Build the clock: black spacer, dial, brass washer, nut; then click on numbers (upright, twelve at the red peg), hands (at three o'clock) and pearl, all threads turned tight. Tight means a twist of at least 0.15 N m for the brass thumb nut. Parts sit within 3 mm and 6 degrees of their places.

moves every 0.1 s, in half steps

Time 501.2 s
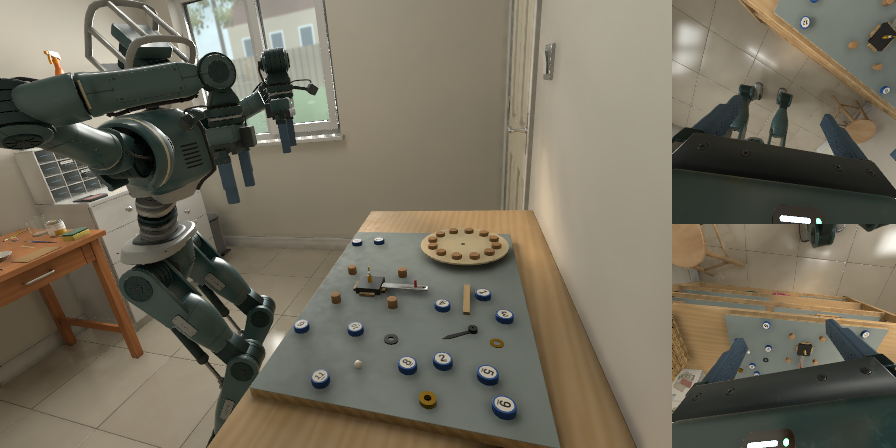C521 R448543419500600500500500600110e380495386 L463535496500600500500500400110e446498567

hold
B502498503
B506493511
B511486522
B516480532
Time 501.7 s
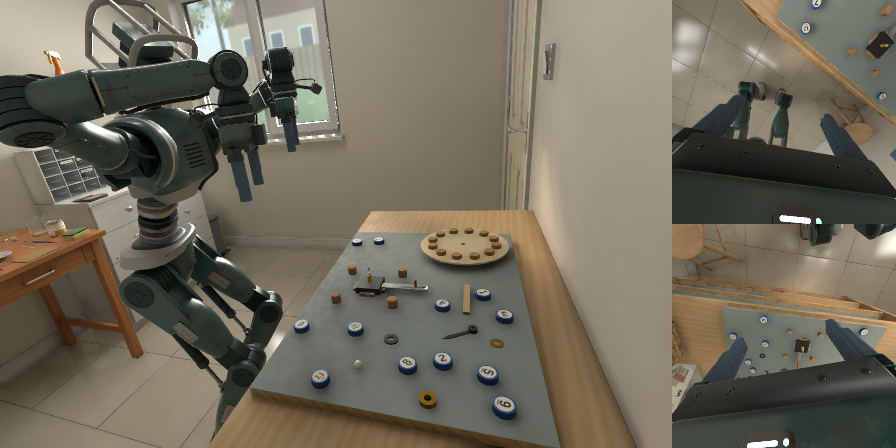C521 R455543419500600500495500600110e387495384 L466535496500600500504500400110e447498567

B521475540
B525471546
B528468551
B529467553
B529468553
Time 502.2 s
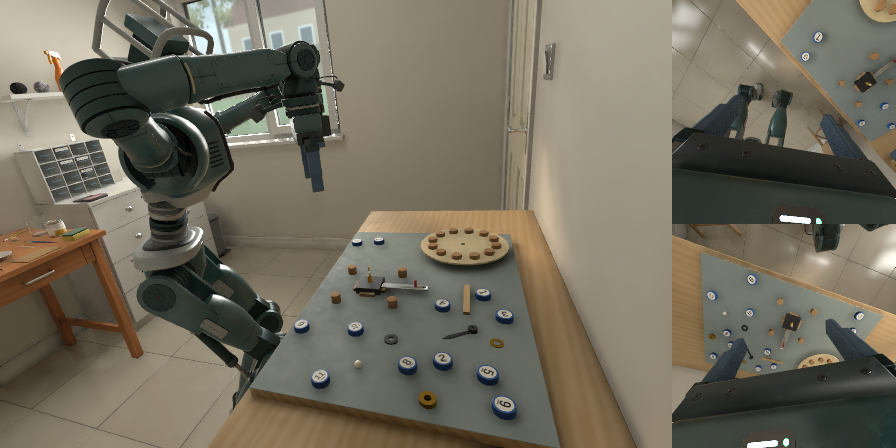C521 R486543422500600500477500597110e424495375 L483536500500600500522500403110e451498566

B527470550
B523473544
B519477537
B515483528
B510489518
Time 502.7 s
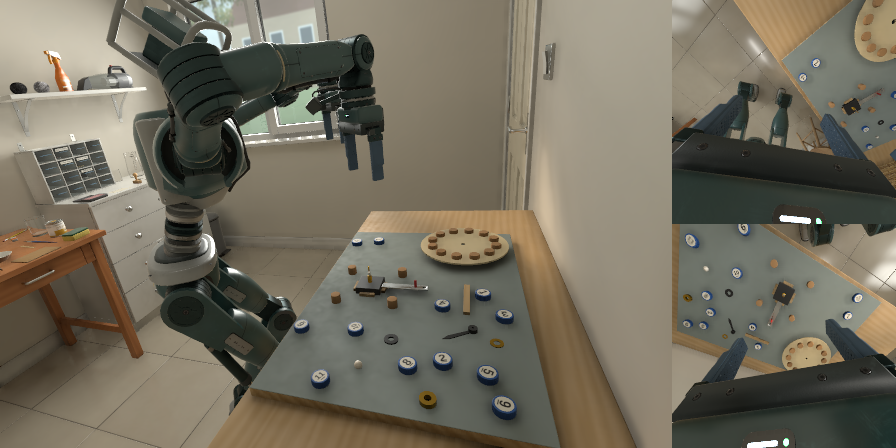C521 R510543428500600500464500593110e457495374 L495536506500600500536500407110e454498566

B504495507
B506495501
B513489499
B519484500
B517486500
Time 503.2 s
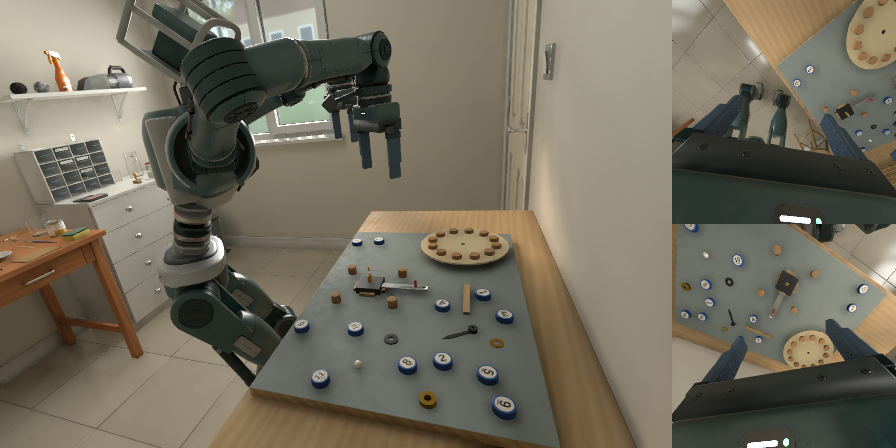C521 R518543426500600500463500593110e465495372 L503536503500600500537500407110e460498564

hold
hold
hold
hold
hold
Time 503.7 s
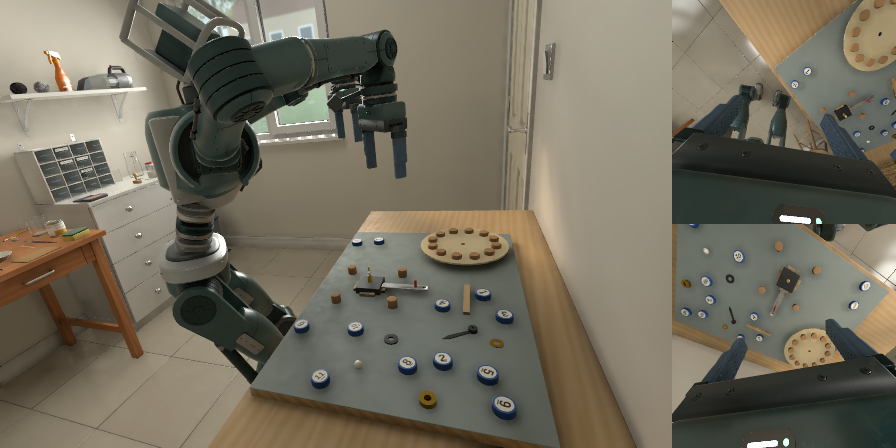C521 R519543426500600500463500593110e468495371 L504536503500600500536500407110e463498563

hold
hold
hold
R500502497500502500460
R497516489500508500460
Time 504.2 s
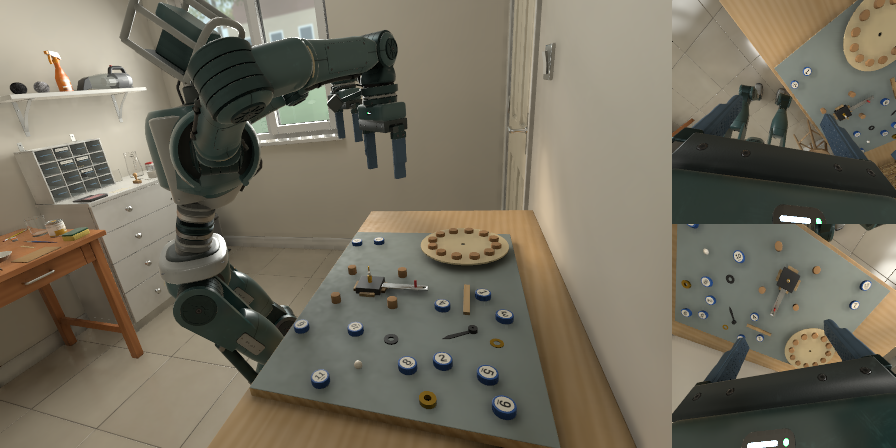C521 R519543426500600500464500593101e468495371 L504535503500600500537500407110e463498563

R495530477500514500460
R493536473501516501460
R495536472500518500460
R493536473499518501460
R495534475499516501465
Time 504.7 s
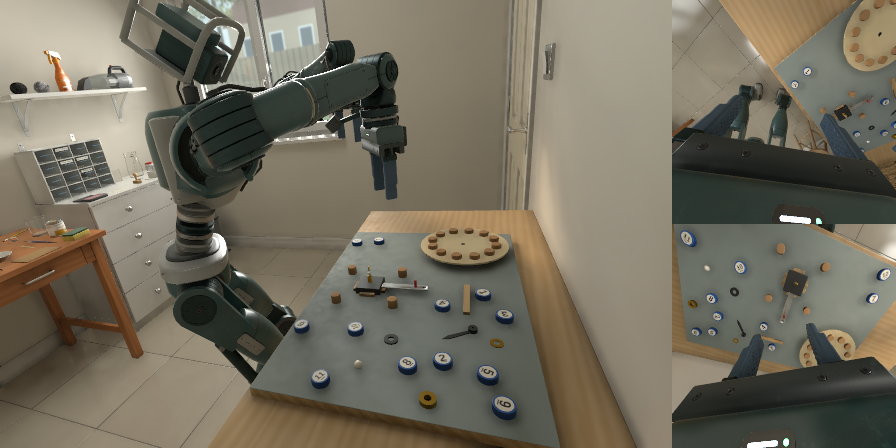C521 R517553418500600500480500598056e466510365 L504535503500600500537500407110e463498563

R496534476500514500500e517644497
R495536477500516500500e518662510
R492542472500520500500e494606508
R492542466499522501500e475552497
R490542465499522501500e465538493
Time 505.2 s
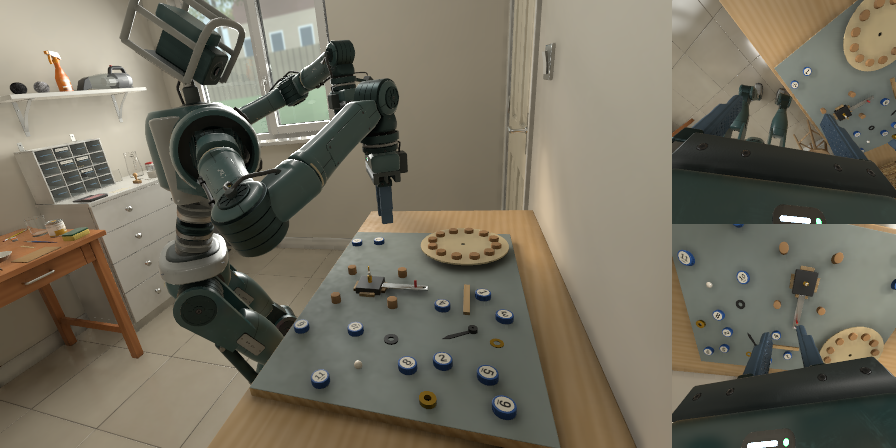C521 R515563410500600501497499600035e465539365 L504535503500600500537500407110e463499563

R493544465500520500500e465538496
R490562453500530500500e451548495
R485582436499540501500e434544492
R482596425497546500500e421524488
R484596424497548500500e420504484
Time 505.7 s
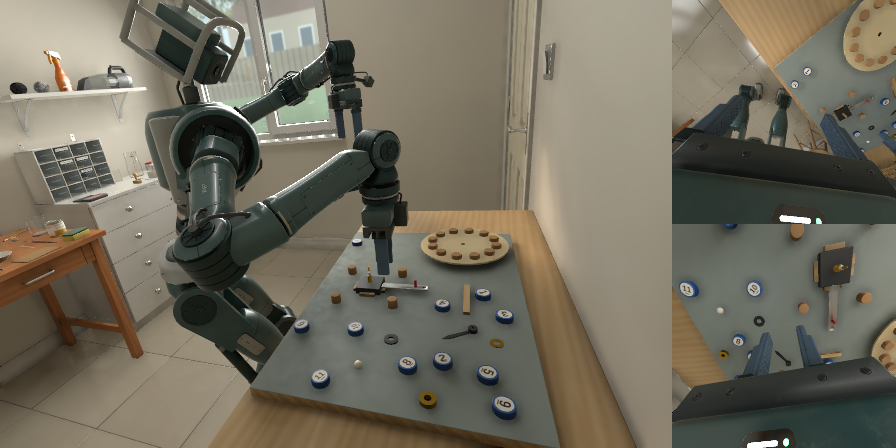C521 R512583395500600500531500595035e450550363 L504535503500600500536500407110e463498563

R485592428499546499500e432504491
R485582436500540500500
R489558455500528500500
R493532476500516500500
R497512491
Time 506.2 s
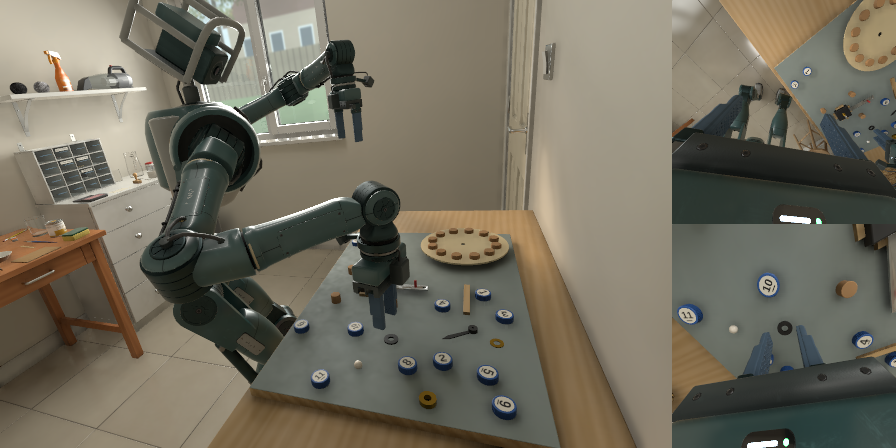C521 R509599382500600501555499583035e437553363 L504535503500600500537500407110e463498563

R500504497
hold
hold
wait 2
R503512500497500500500
R506524497
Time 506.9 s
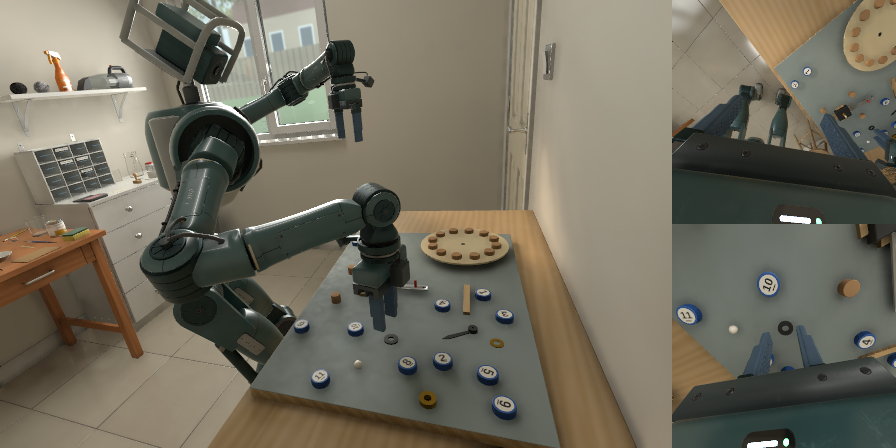C521 R510600382500600500555500583035e438553363 L504535503500600500537500407110e463498563

R509530494
R509530497
R504528499
R501526499
R499518499
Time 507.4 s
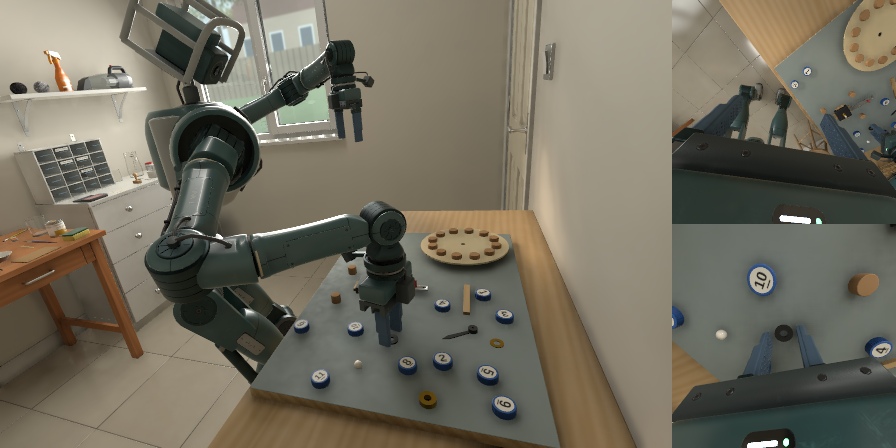C521 R511608381500600499555501583035e439553363 L504535503500600500537500407110e463498563

R500510500
hold
hold
R500502500500500500466
hold
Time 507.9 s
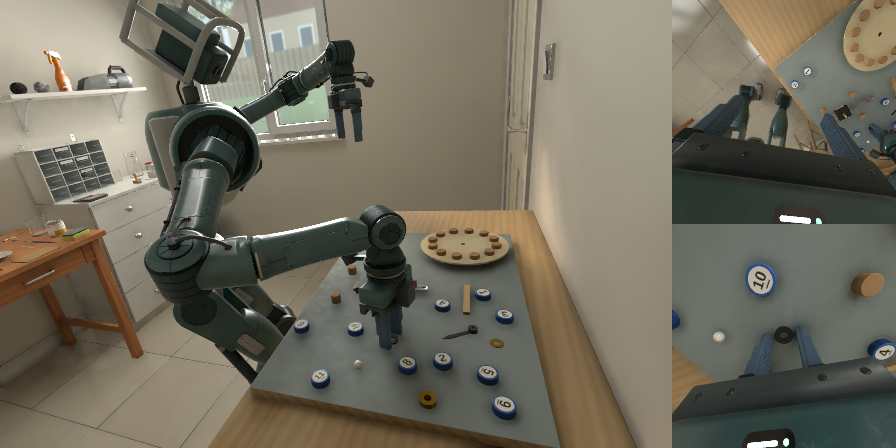C521 R511609381500600500555500583029e438553363 L504535503500600500537500407110e463498563

hold
hold
hold
hold
R500482500
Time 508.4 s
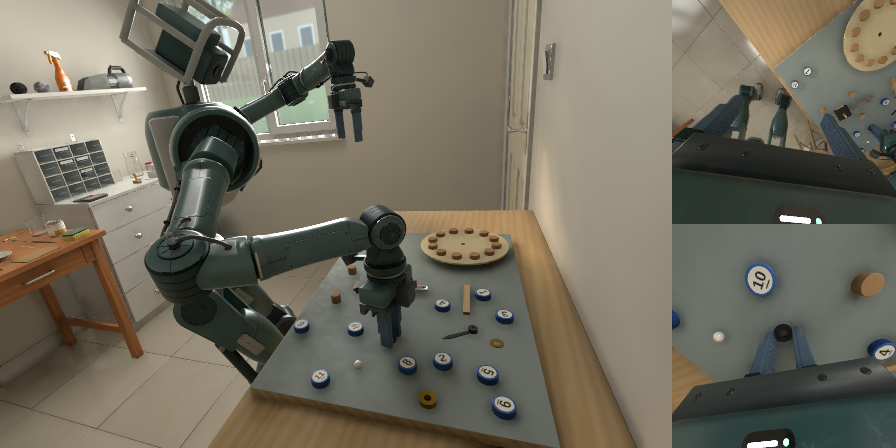C521 R511609381500600499555500583024e438553363 L504535503500600500537500407110e463498563

R499460504500502500500
R497442525500504500500
R494438551500508500500
R492442583500514500500
R488452607500518500500
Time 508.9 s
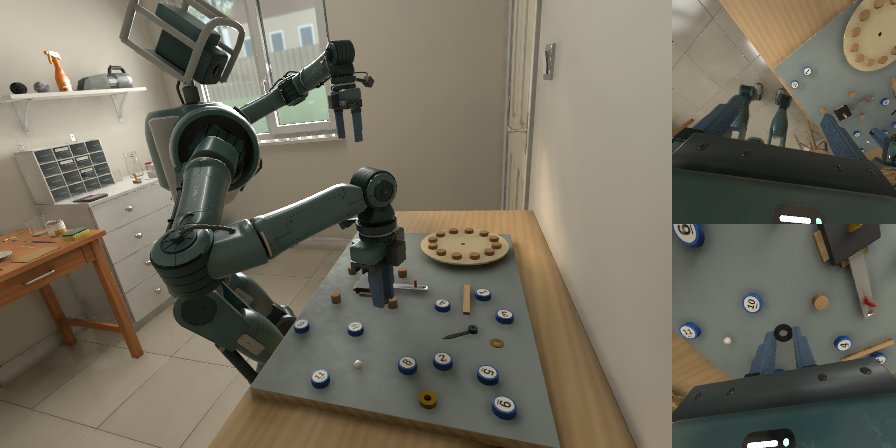C521 R510594395501600499562500578024e442551363 L504535503500600500537500407110e463498563

R486472620500520500500
R488490622501520501500
R488500613503518500500
R489500598501516499500
R491500568501512499500
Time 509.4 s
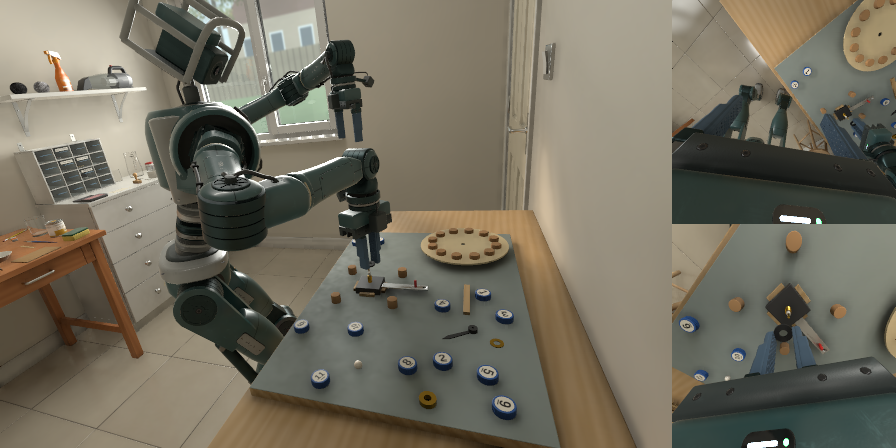C521 R506592423501600498574501568024e461536363 L504535503500600500537500407110e463498563

R496500535503508500500
R498500516
hold
hold
hold
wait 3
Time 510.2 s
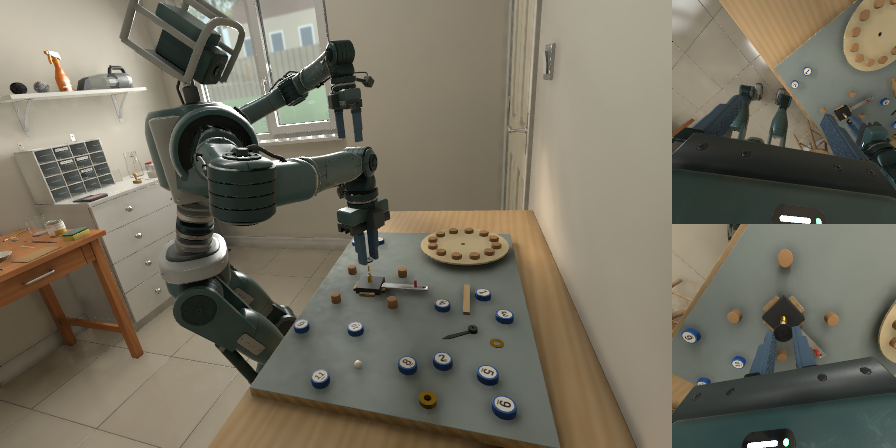C521 R506592427500600500575500566024e466528364 L504535503500600500537500407110e463498563

R501504499
R503508497
R501514499
R499520499
R499524499
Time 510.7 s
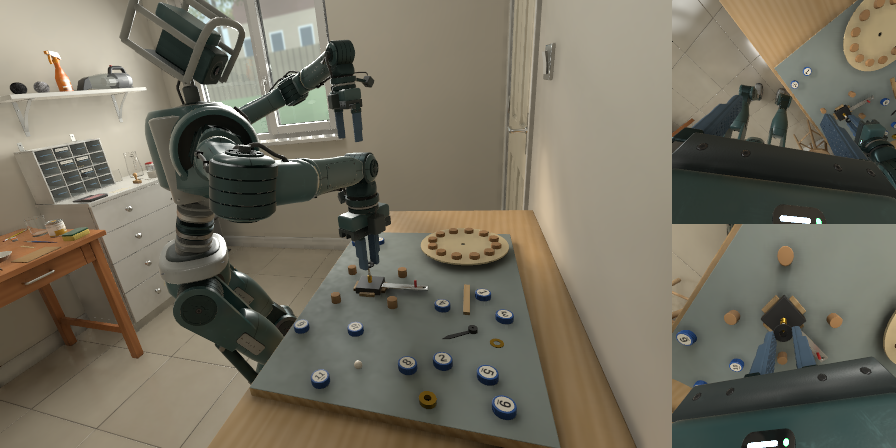C521 R506595426500600500575500566024e466527364 L504535503500600500537500407110e463498563

R500524500
R501524499
R501522499
R500518500
R500514500
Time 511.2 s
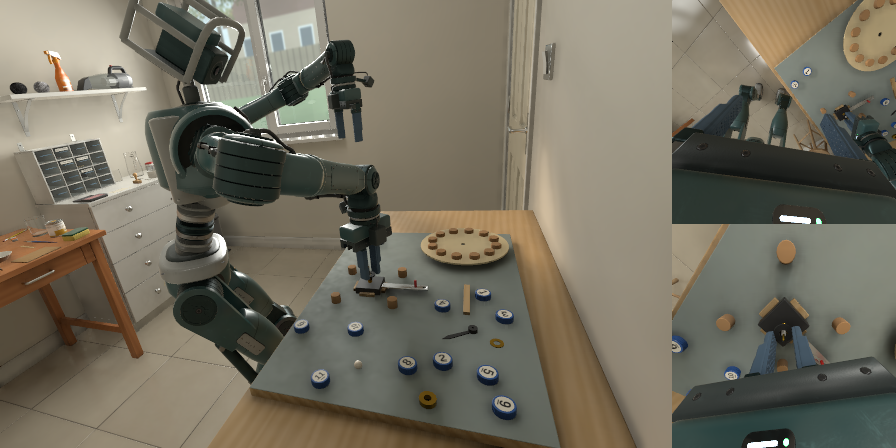C521 R506601426500600500575500566024e469522365 L504535503500600500537500407110e463498563

hold
R500504500
hold
hold
R500506500e506498503
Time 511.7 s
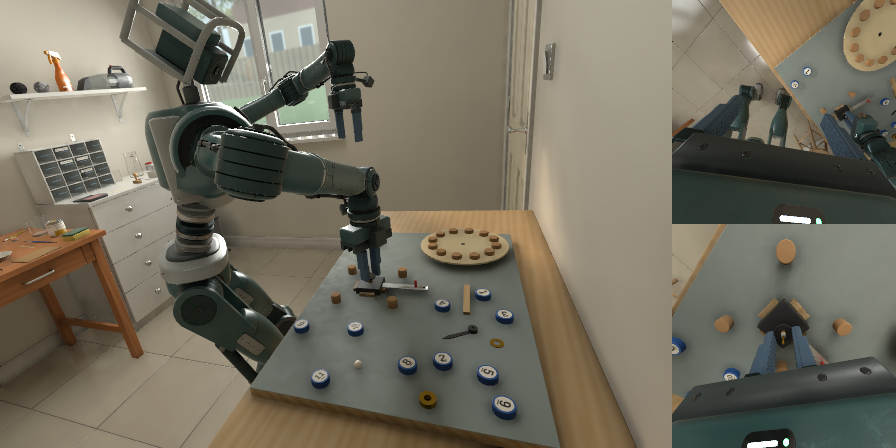C521 R506602426500600500575500566024e470521366 L504535503500600500537500407110e463498563

R500514500e510492507
R500516500e511488506
R501514499e510490507
R501510499e508492506
R500508500e506494503
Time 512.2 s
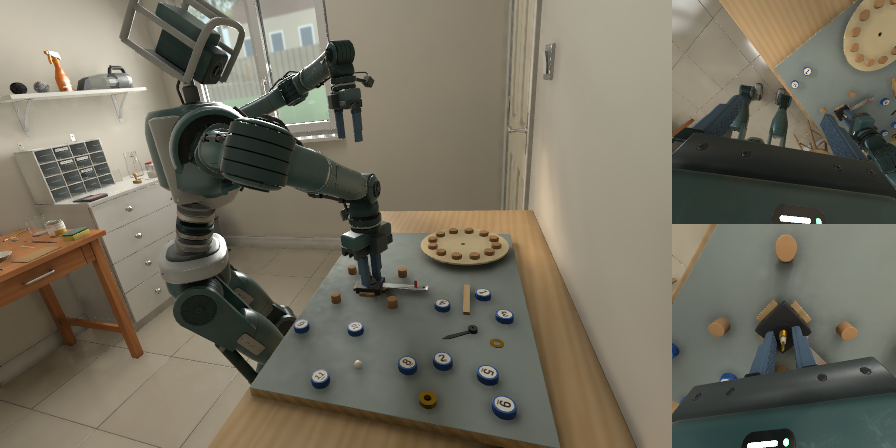C521 R506605426500600500575500566024e472518367 L504535503500600500536500407110e463498563

Re503500503
hold
hold
hold
R500502500
R500500500499500501511
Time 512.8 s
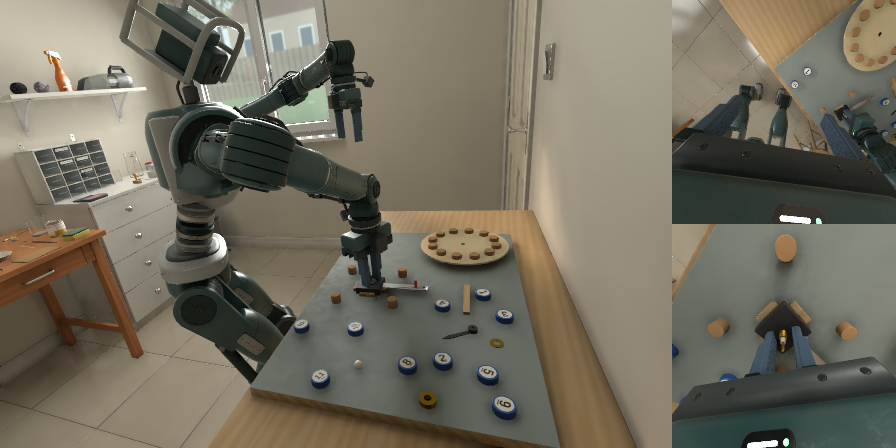C521 R506605426500600500575500566023e472518367 L504535503500600500537500407110e463498563

hold
R499500499500500500500
hold
R500500500
Re504488501
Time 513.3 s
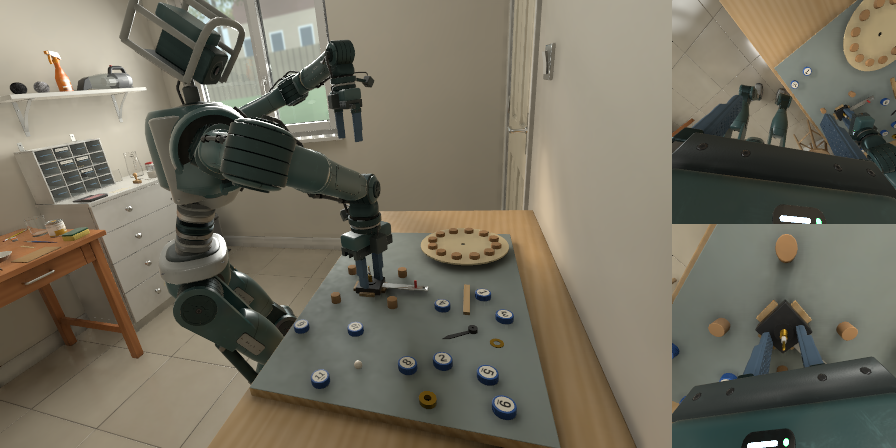C521 R506605426500600500575500566034e472518367 L504535503500600500537500407110e463498563

Re508478506
Re511476511
R500484500e496484499
R500458500e476506484
R501442501e465536479
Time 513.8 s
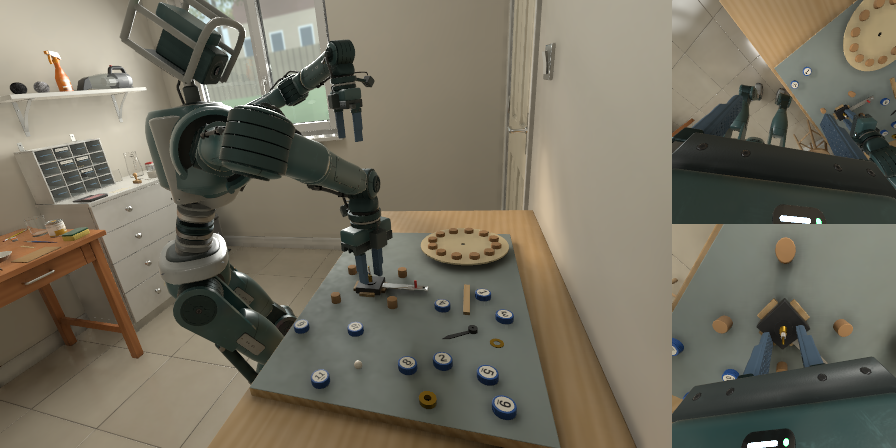C521 R506601426500600500575500566034e471515367 L504535503500600500536500407110e463498563

R500442506e462594476
R506458509500498503500e473624490
R514482509500494503500e497598508
R520498517500490500500e514574520
R521500521499490499500
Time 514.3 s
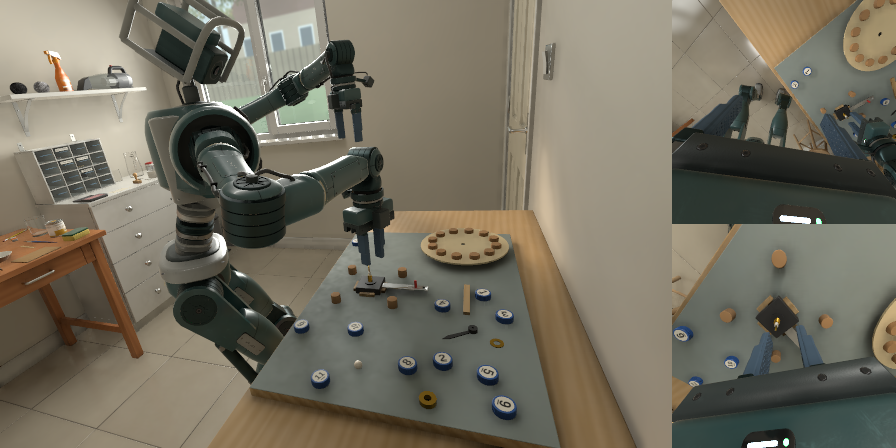C521 R509592429500600500573500569034e467539366 L504536503500600500537500407110e463498563

R521500519499492499500
R521500519500492500500
R538500533500484500500
R563502556500474500500e563560570
R580500573500466500500e580540581
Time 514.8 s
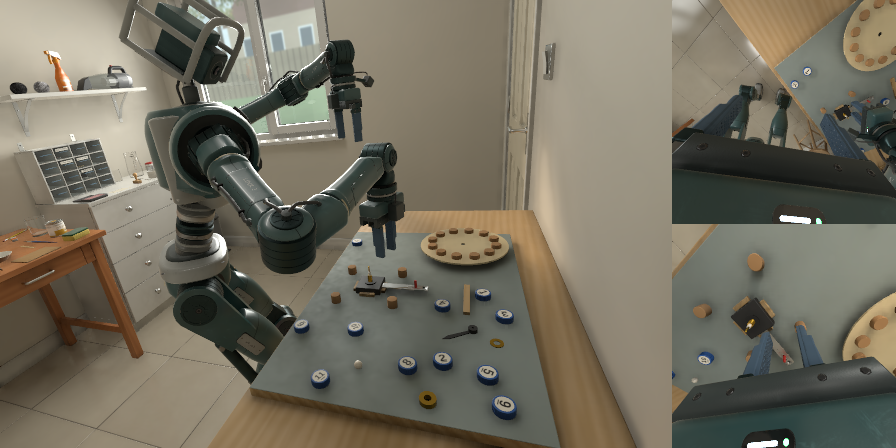C521 R519592437500600500562500578034e477554377 L504535503500600500536500407110e463498563

R586498576499464499500e579524588
R586498576499466499500
R584500574501466499500
R586500573501466499500
R587498574501466499500
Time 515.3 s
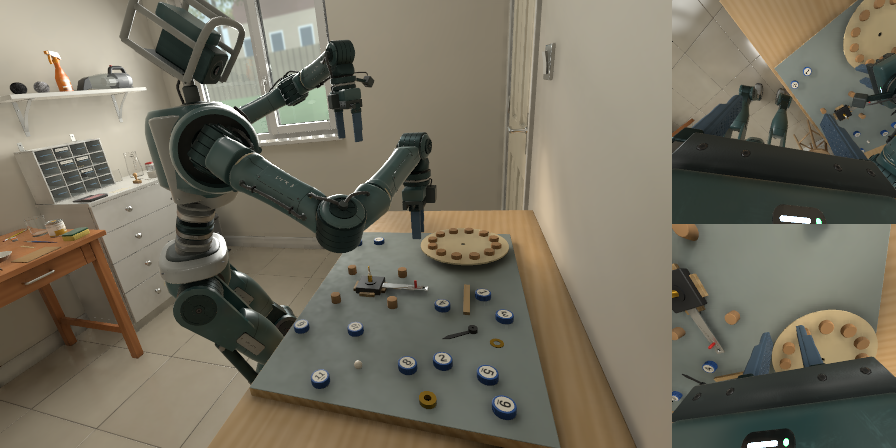C521 R542592457499600499534501594034e496558402 L504535503500600500537500407110e463498563

R587504574501466499500
R586514573501466499500
R582522568500468497500
R576524563500470497500
R558520547501478499500
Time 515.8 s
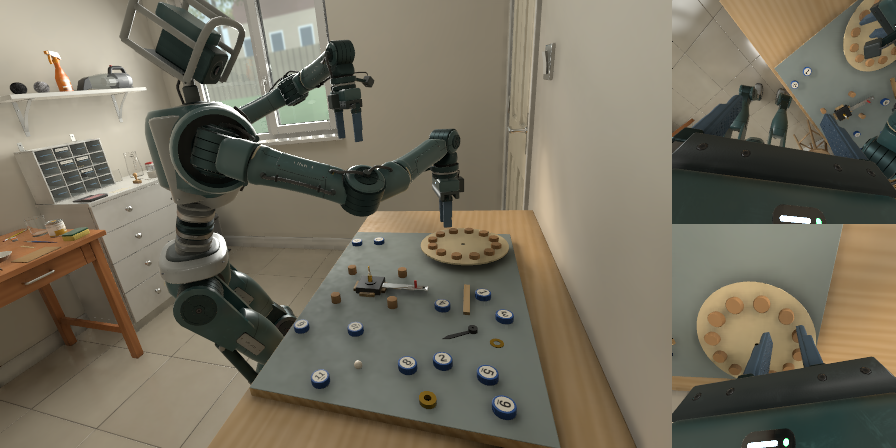C521 R563596476499600499504501600034e507551429 L504535503500600500537500407110e463498563

R535514527501486499500
R515508510
R506504503
R501502499501500499500
hold
